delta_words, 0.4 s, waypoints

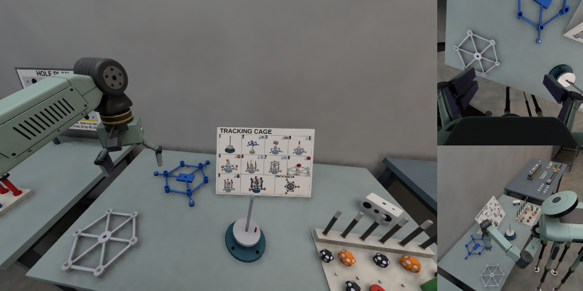R -235 309 350, 0 100 0, 97 0 25, 120. Base. Camera 581, 0 55 83, 100 0 0

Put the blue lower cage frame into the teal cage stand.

R right 1 down 7 away 9 tipaway 1 ccw 9 close 41 B501499500
